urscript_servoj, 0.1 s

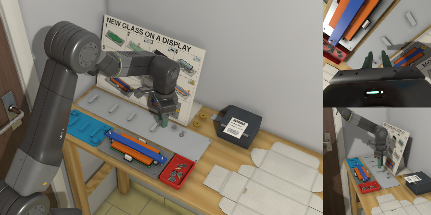R joints 37 43 76 1 61 35, 457 -384 70, 0 1 -100, 96 29 0, 26. Torso joints 441. Camera -493 -339 1051, 72 -3 -69, -2 -100 2
servoj([0.6540, 0.7578, 1.3228, 0.0104, 1.0667, 0.6170])
rq_move(195)
set_torso([0.441])

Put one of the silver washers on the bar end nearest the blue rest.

servoj([0.6763, 0.8423, 1.1954, 0.0043, 1.1039, 0.3264])
rq_move(196)
